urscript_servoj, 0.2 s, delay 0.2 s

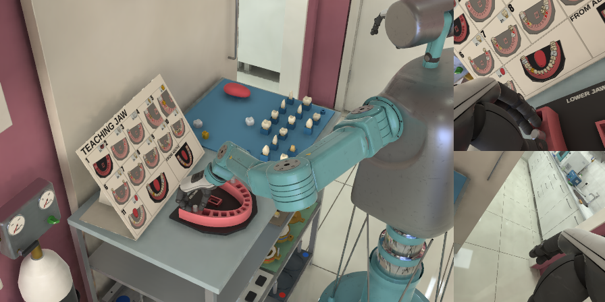R joints 67 74 -28 137 73 -103 61, 400 -330 272, 0 0 -100, 98 -20 0, 96, tips 15 -12 123, 21 106 124, 4 106 125. L joints 67 102 -84 121 42 -55 84, 370 537 62, 0 0 -100, -74 -67 0, 16, tips 15 -31 125, 24 -62 125, 7 -62 126. Torso joints 305. Base. Camera -495 1203 1133, 58 -52 -63, -67 -75 1
servoj([1.1766, 1.2922, -0.4932, 2.3835, 1.2735, -1.8059, 1.0651]) # right
rq_move(0) # right
set_thumb([0.015, -0.012, 0.123]) # right
set_index([0.021, 0.106, 0.124]) # right
set_middle([0.004, 0.106, 0.125]) # right
servoj([1.1644, 1.7829, -1.4732, 2.1113, 0.7281, -0.9575, 1.4667]) # left
rq_move(212) # left
set_thumb([0.015, -0.031, 0.125]) # left
set_index([0.024, -0.062, 0.125]) # left
set_middle([0.007, -0.062, 0.126]) # left
set_torso([0.305])
set_base([0.000, 0.000, 0.0000])

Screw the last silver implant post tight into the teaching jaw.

servoj([1.1991, 1.5126, -1.3854, 2.0081, 0.8544, -1.6423, 2.1440]) # left
rq_move(211) # left
set_thumb([0.016, -0.031, 0.125]) # left
